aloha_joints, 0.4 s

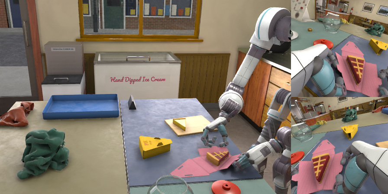R joints 28 13 -39 98 -7 -52 89, 694 84 14, 31 62 -72, 89 -45 0, 20, tips 24 30 133, 25 87 135, 9 54 93. L joints 29 47 -38 99 31 -31 77, 699 222 14, 24 -64 -73, -94 -35 0, 20, tips 24 -30 133, 26 -87 136, 9 -54 93. Torso joints 540. Base. Camera 1598 901 722, -48 -80 -36, -86 50 3
[0.510, 0.823, -0.657, 1.730, 0.542, -0.540, 1.345, 0.16, 0.024, -0.030, 0.133, 0.026, -0.087, 0.136, 0.009, -0.054, 0.093, 0.489, 0.219, -0.684, 1.716, -0.118, -0.915, 1.559, 0.17, 0.024, 0.030, 0.133, 0.025, 0.087, 0.135, 0.009, 0.054, 0.093, 0.540, 0.000, 0.000, 0.000]

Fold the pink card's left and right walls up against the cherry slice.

[0.505, 0.809, -0.642, 1.738, 0.542, -0.526, 1.363, 0.17, 0.024, -0.029, 0.133, 0.026, -0.087, 0.136, 0.009, -0.054, 0.092, 0.505, 0.215, -0.696, 1.712, -0.116, -0.899, 1.589, 0.18, 0.024, 0.029, 0.134, 0.025, 0.087, 0.136, 0.008, 0.054, 0.093, 0.540, 0.000, 0.000, 0.000]
